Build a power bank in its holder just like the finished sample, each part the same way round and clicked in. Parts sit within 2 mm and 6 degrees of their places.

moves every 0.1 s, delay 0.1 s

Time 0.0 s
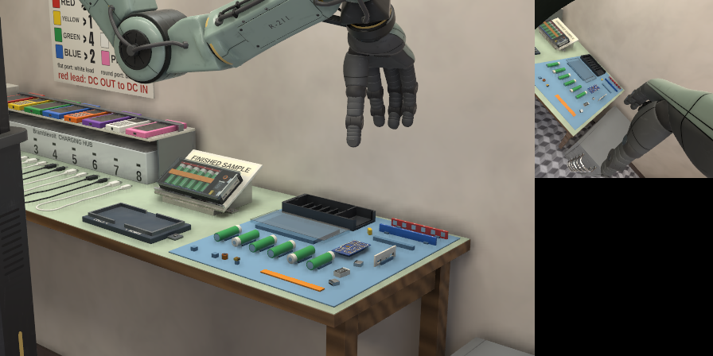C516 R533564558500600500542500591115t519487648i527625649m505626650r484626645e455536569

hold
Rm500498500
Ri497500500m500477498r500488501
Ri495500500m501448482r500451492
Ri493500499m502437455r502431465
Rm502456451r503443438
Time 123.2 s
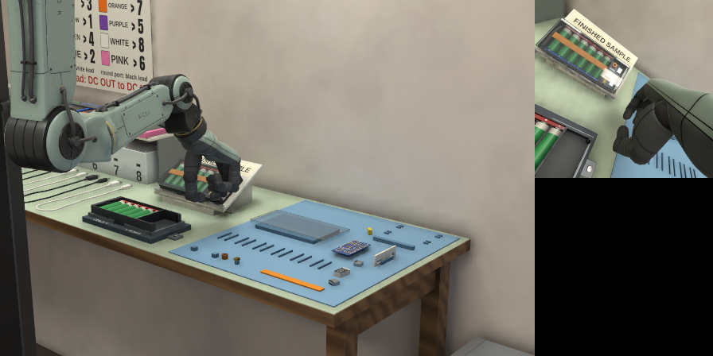C516 R468629669494600494571508570005t522539629i524575631m508552589r487548580e411572573

R541500464501500498500
R537500462502500497500
R534500460
R531500459501501498500
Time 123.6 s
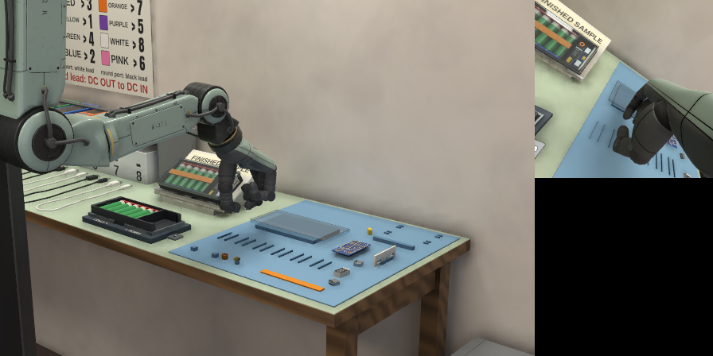C516 R485629653496600497571505570005t522539629i524575631m508552589r487548580e406571572

R528501458501501498500
R526501457500500498500
R523501456500500498500
R521501455500500498500
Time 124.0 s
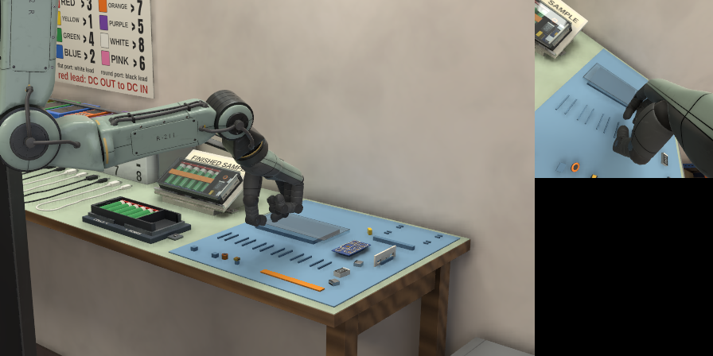C516 R498629634498600499572502570005t522539629i524575631m508552589r487548580e402571575

R519502455500500498500
R517503454501501498500
R515504453
R512505456500500499500
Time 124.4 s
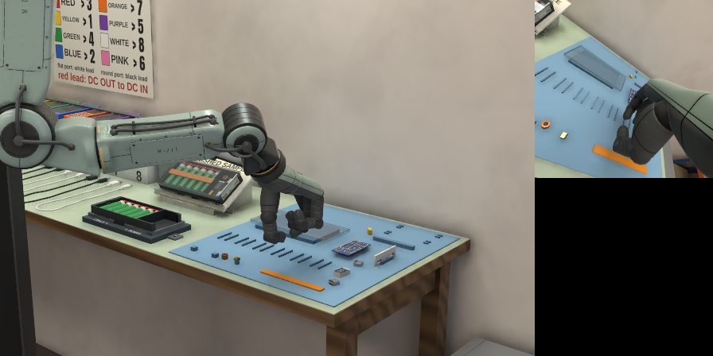C516 R506630614501600502572498569005t522539629i524575631m508552589r487548580e401571580

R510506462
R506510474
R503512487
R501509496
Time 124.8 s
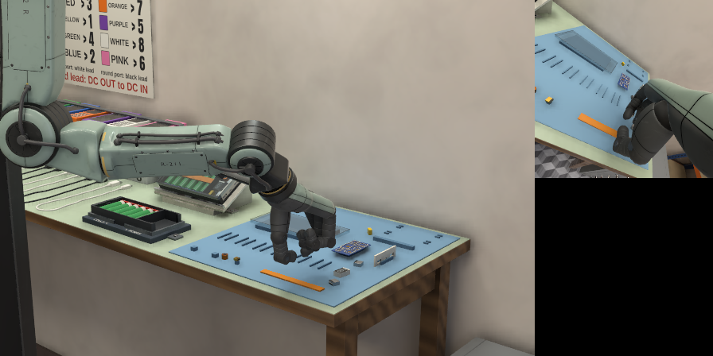C516 R509634600502600503572497569005t522539629i524575631m508552589r487548580e405572583

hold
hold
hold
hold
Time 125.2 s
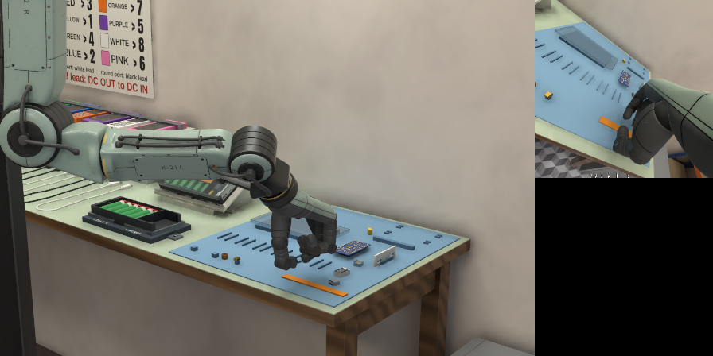C516 R510635599502600502572498569005t522539629i524575631m508552589r487548580e405572583

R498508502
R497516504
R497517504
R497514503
